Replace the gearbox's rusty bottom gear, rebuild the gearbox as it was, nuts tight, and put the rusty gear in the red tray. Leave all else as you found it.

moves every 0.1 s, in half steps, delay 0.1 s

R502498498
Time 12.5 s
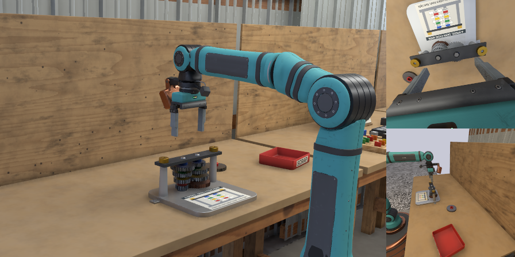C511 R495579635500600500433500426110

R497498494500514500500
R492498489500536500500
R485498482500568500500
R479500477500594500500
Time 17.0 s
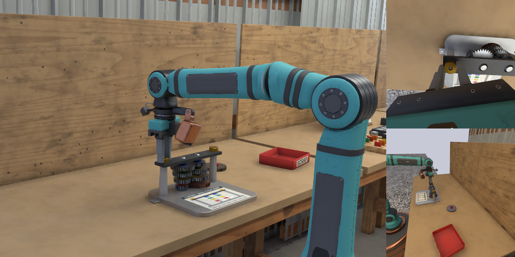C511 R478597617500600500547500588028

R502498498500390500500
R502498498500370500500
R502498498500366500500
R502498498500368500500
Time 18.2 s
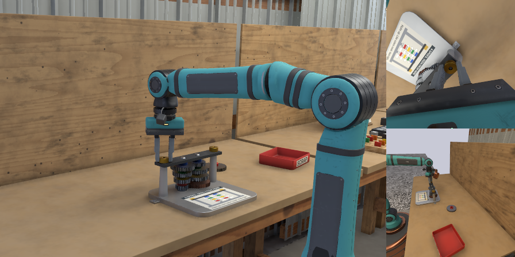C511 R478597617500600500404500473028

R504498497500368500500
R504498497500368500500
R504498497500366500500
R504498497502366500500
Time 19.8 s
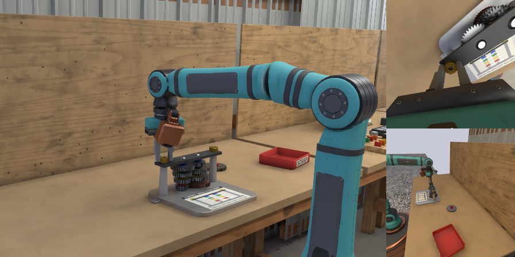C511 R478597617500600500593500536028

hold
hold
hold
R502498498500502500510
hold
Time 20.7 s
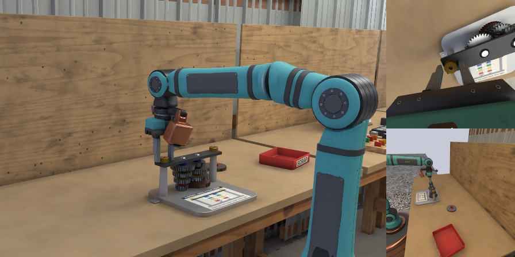C511 R478597617500600500580500560038

R502498500500590500500
R502500498500622500500
R502500498500632500500
R502498498500632500500
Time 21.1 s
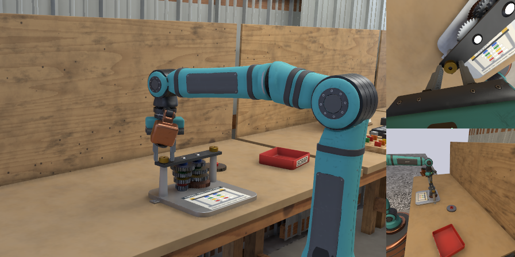C511 R478597617500600500598500519038

R502498500500632500500
R502498500500632500500
R502498500500632500500
R502498498502632502500
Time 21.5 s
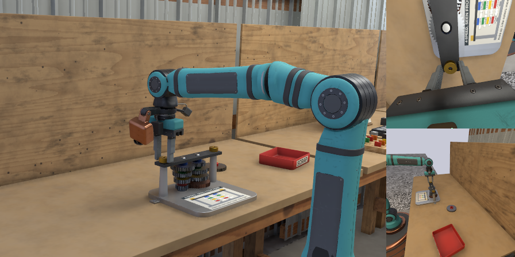C511 R478597617500600500573499432038

R502498498502632502500
R502498498500632500500
R502498500500632500500
R502500500500632500500
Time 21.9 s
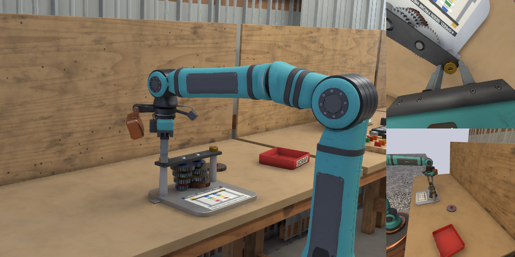C511 R478597617500600500509500400038

R502498498502634500500
R502498498500634500500
R500498498500632500500
R502500498500632500500
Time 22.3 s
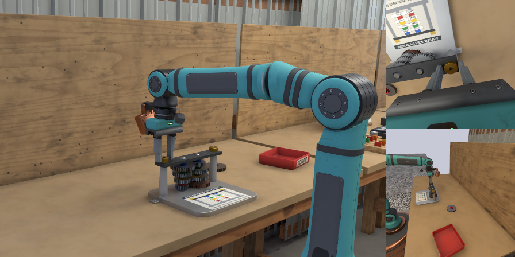C511 R478597617500600500432500427038

R500500498502632500500
R502498498502632500500
R502498500502624500500
R502498500500586500500
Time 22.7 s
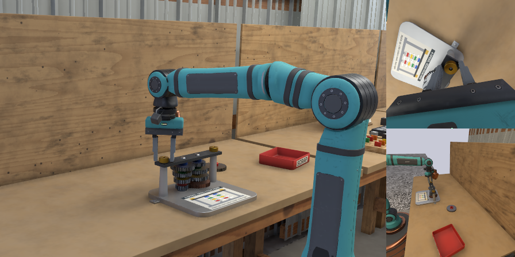C511 R478597617500600500400500501038

R502498500500542500500
hold
R502498498500500500462
hold
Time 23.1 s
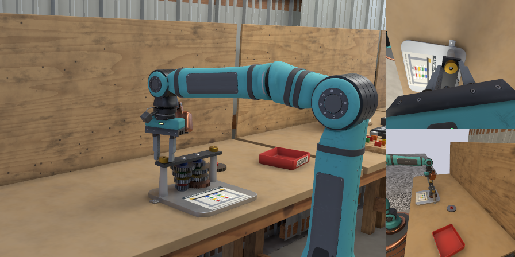C511 R478597617500600500408500539037

hold
hold
R502500498500492500500
R502500498500454500500
R502500498500408500500
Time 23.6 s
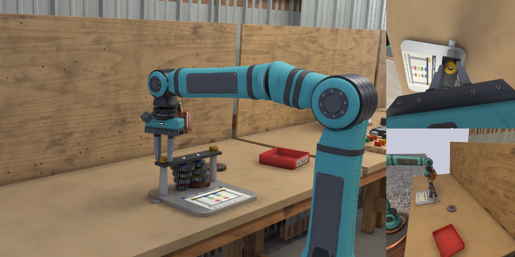C511 R478597617500600500407500538028

R502500498500376500500
R502500498500368500500
R502500498500366500500
R502500498500366500500
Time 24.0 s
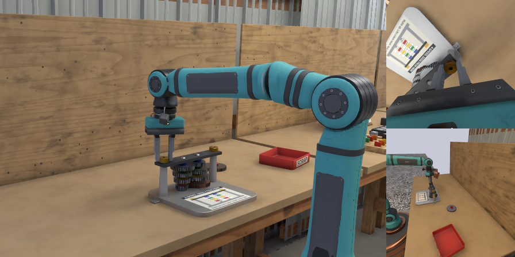C511 R478597617500600500407500464028

R502498498500366500500
R502498498500366500500
R502498498500366500500
R502498498500368500500
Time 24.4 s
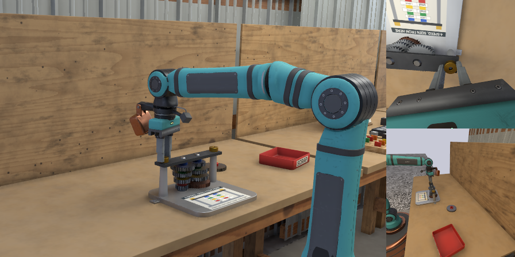C511 R478597617500600500465500406028

R502498498500368500500
R502498498500368500500
R502498498500366500500
R502498498500366500500
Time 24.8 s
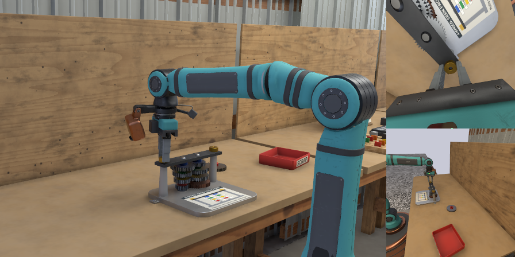C511 R478597617500600500546500411028

R502498498500366500500
R502498498500368500500
R502498498500368500500
R502498498500368500500
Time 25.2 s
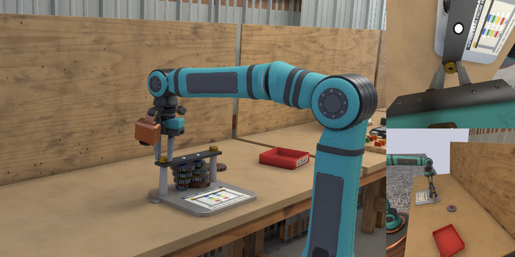C511 R478597617500600500594500465028

R502498498500366500500
R502498498500374500500
R502498498500414500500
R502498498500458500500
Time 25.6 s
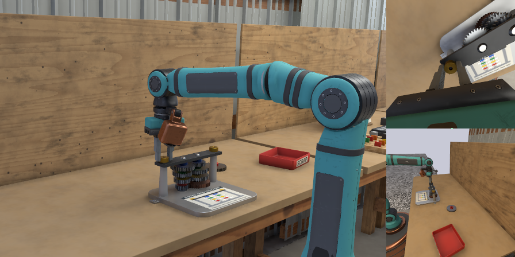C511 R478597617500600500585500552028

hold
hold
hold
R502500498500500500510
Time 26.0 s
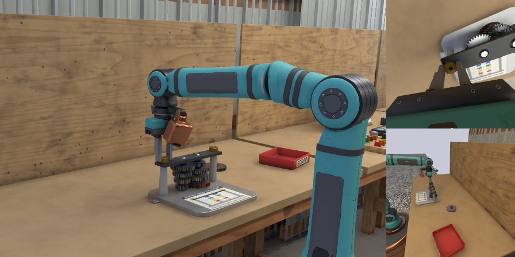C511 R478597617500600500580500561028

hold
hold
R502498498
R502498498500526500500
R502498498500570500500
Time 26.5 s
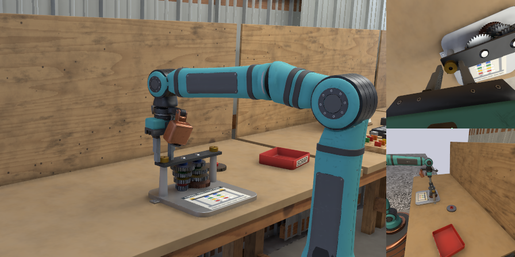C511 R478597617500600500580500561038

R502498500500610500500
R502498500500628500500
R502498500500632500500
R502498498500632500500
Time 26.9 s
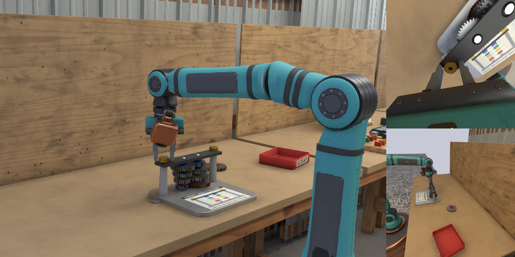C511 R478597617500600500600500509038

R502498498502632500500
R502498498502632502500
R502498500502632502500
R502500500500632502500
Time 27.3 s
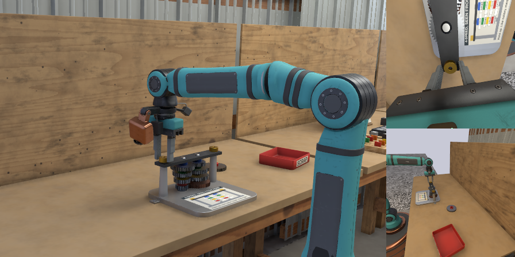C511 R478597617501600500573500432038

R502500500500632500500
R502500498500632500500
R502498498500632500500
R502498498500634502500
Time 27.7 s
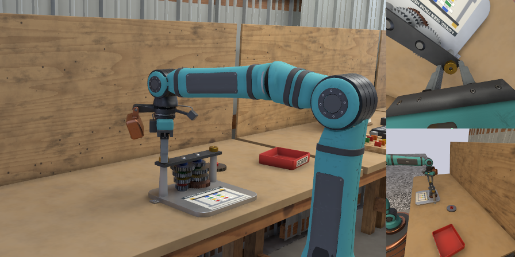C511 R478597617500600500499500400038

R502498498500634500500
R502498498502632500500
R500498498502632500500
R500498500502632500500
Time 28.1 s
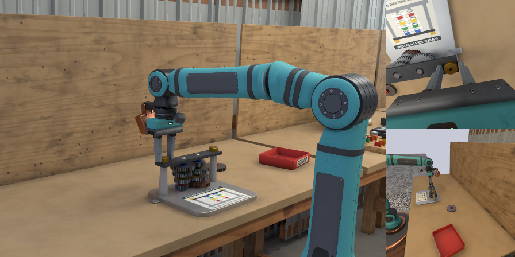C511 R478597617500600500425500434038

R502498500500632500500
R502498500500632500500
R502498498500608500500
R502498498500562500500
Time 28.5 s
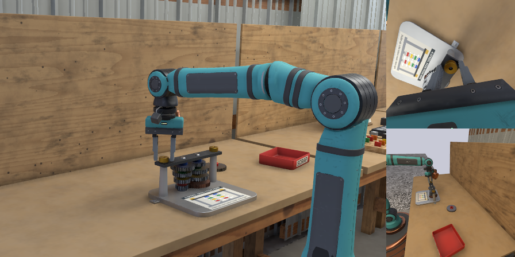C511 R478597617500600500401500512038

R502500498500522500500
hold
R502498498500500500462
hold
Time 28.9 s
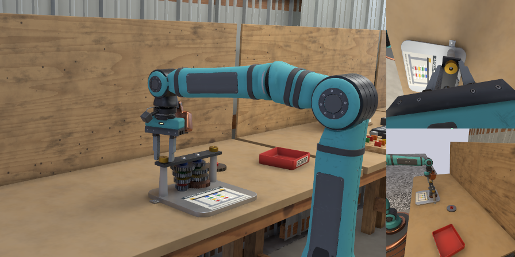C511 R478597617500600500408500539038

hold
hold
hold
hold
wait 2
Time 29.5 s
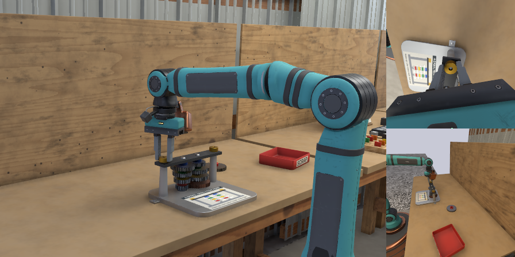C511 R478597617500600500408500538028

R502500500500474500500
R502500500500430500500
R502500500500390500500
R502500500500372500500
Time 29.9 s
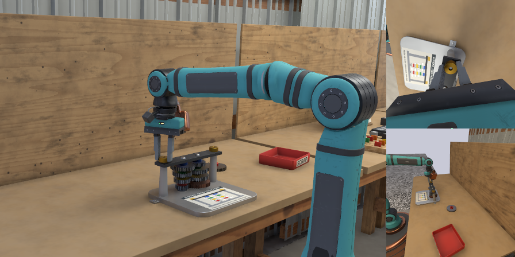C511 R478597617500600500403500523028

R502500500500368500500
R502500500500368500500
R502498500500368500500
R502498498500368500500
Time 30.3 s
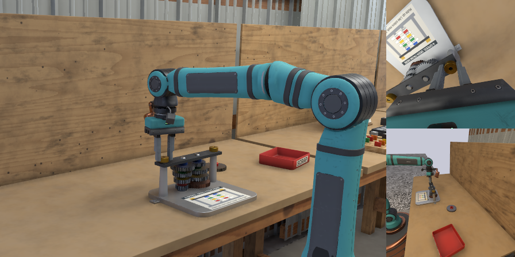C511 R478597617500600500411500454028

R502498498500368500500
R502498498500368500500
R502498498500368500500
R502498498500368500500
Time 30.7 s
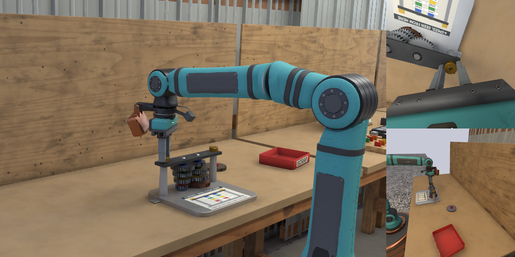C511 R478597617500600500485500401028

R502498498500368500500
R502498498500368500500
R502498498500366500500
R501498496500366500500
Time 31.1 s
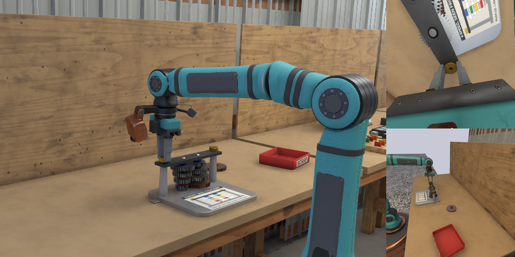C511 R478597617500600500555500416028

R501498496500368500500
R501498496500368500500
R501498496500368498500
R501498496500368498500
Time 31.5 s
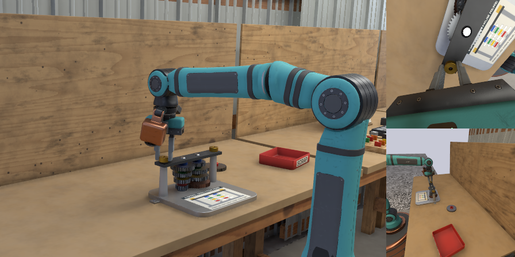C511 R478596617500600500600500495028

R501498496500392500500
R503498496500436500500
hold
hold
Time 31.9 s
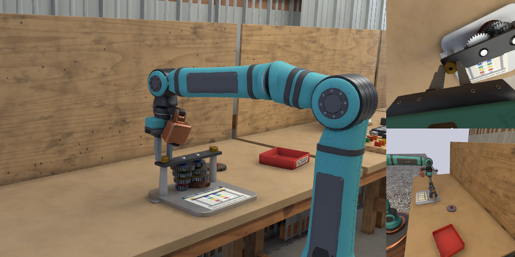C511 R477596617499600500581500559028

hold
R503500496500502498510
hold
hold
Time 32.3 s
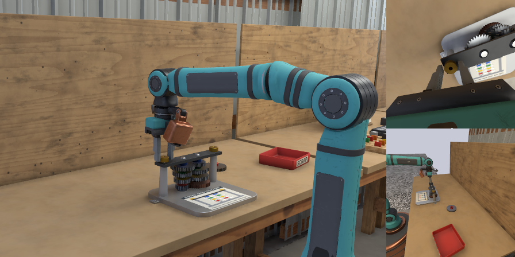C511 R478597617500600500580500561038

R502498500500500500500
R500498500500508500500
R502498500500546500500
R502498498500590500500
R502498498500620500500
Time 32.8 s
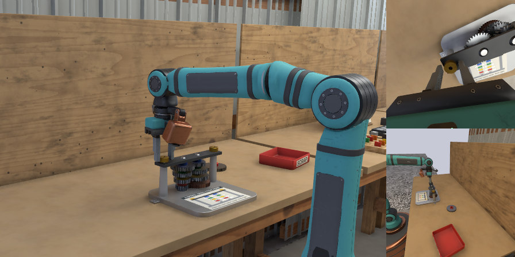C511 R478597617500600500581500558038

R502498498500628502500
R500498500500630502500
R502498500500630502500
R502498500500630500500
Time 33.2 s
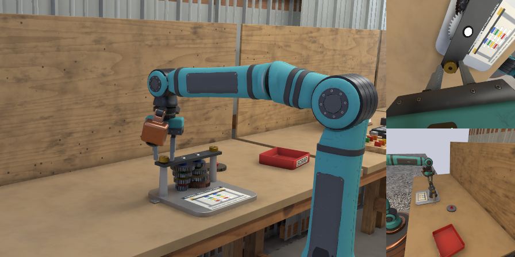C511 R478596617500600500598500479038

R502500498500630500500
R502498498500630500500
R502498498500630500500
R502498500500630500500
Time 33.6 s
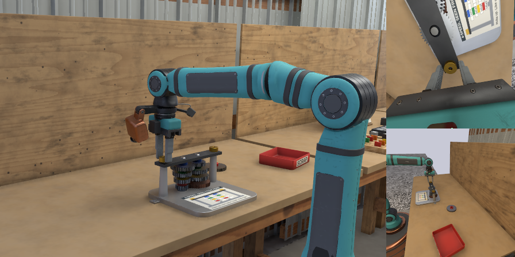C511 R478597617500600500560500420038

R502500498502630500500
R502500498502630500500
R502498498502630500500
R502498500500630502500
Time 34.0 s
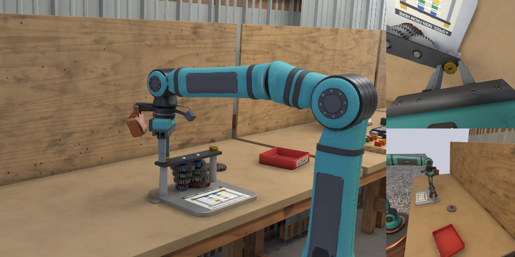C511 R478597617500600500482500402038

R502498500500630502500
R502498498500630500500
R500498498500630500500
R500498498500630500500
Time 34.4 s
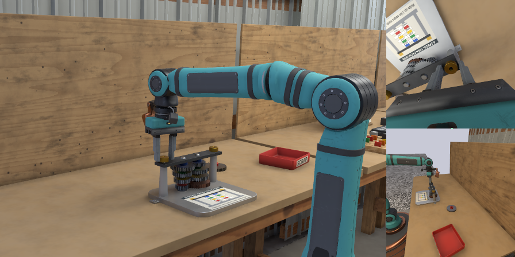C511 R478596617500600500416500446038

R502498498502630500500
R502498500500630500500
R502500500500630500500
R502500500500630500500
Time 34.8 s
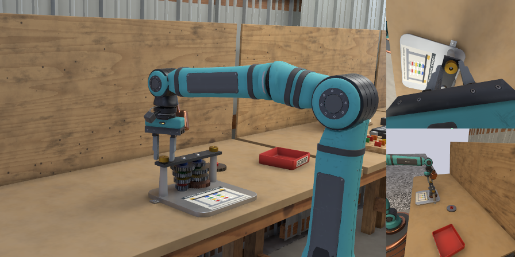C511 R478596617500600500406500535038

R502498498500630500500
R502498498500630500500
R500498498500630500500
R500500500500630500500
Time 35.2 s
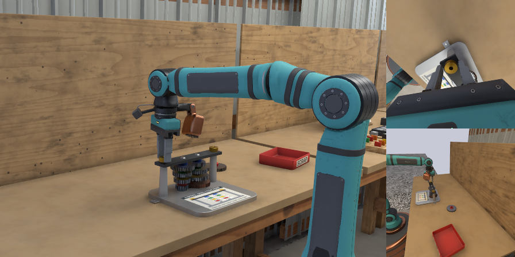C511 R478596617500600500453499588038

R502498500500622500500
R502498500498584500500
R502498498498540500500
R502498498500510500500
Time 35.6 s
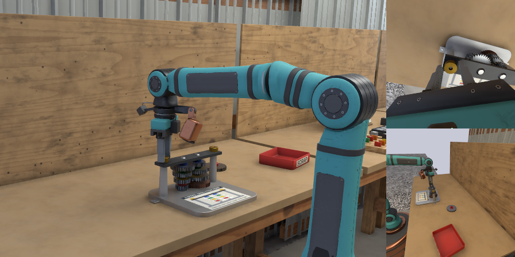C511 R478597617500600501530499595038

R502498498500500500462
hold
hold
R502500498500500500500
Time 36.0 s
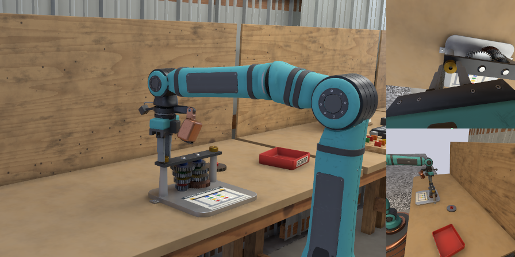C511 R478596617500600500539500592029

R502500498500492500500
R502500498500454500500
R502500498500410500500
R502498498500378500500
R502498498500368500500
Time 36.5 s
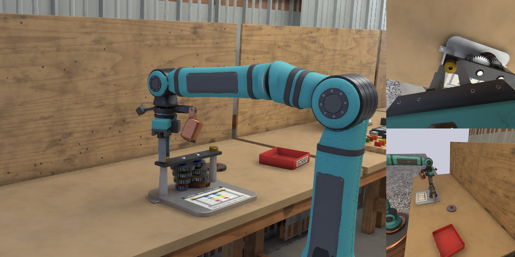C511 R478596617500600500524500597028

R502498498500366500500
R502498498500366500500
R502498498500368500500
R501498496500368500500
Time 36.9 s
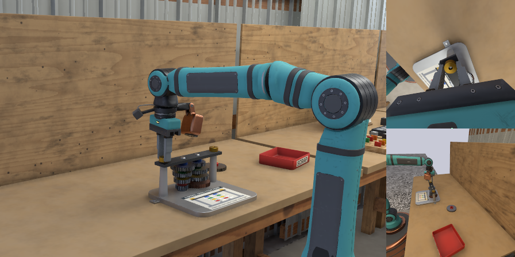C511 R478596617500600500437500578028

R501498496500368500500
R501498496500366500500
R501498496500366500500
R501498496500366500500
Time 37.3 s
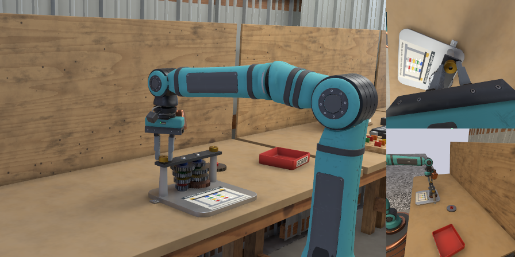C511 R478596617500600500400500506028

R501498496500366500500
R503498496500366500500
R503498496500366500500
R504498497500368500500
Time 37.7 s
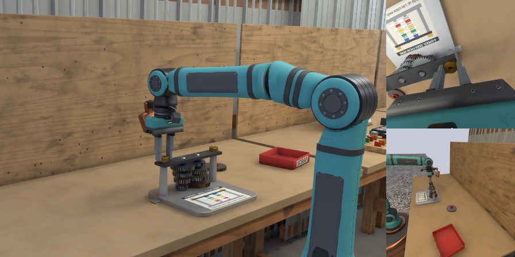C511 R477596617500600500422500437028

R504498497500368500500
R504498497500368500500
R504498497500366500500
R504498497502366500500
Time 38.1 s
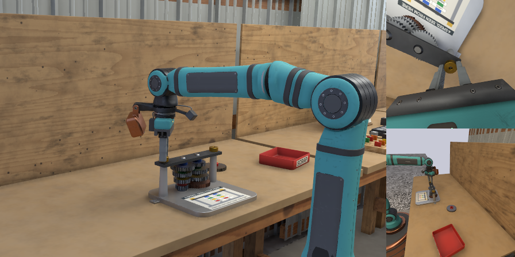C511 R477596617500600500504500400028

R504498497502366500500
R504496497502366500500
R504494497500366500500
R504494497500368500500
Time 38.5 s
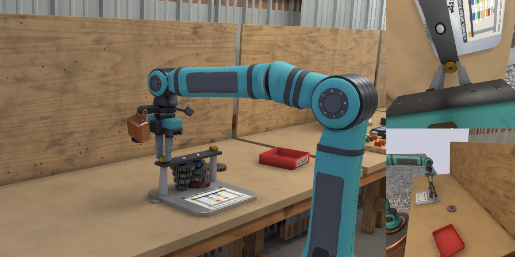C511 R477596617500600500577500437028

R504492499500368500500
R502494500502376498500
R502494500500414498500
R502496498500458498500
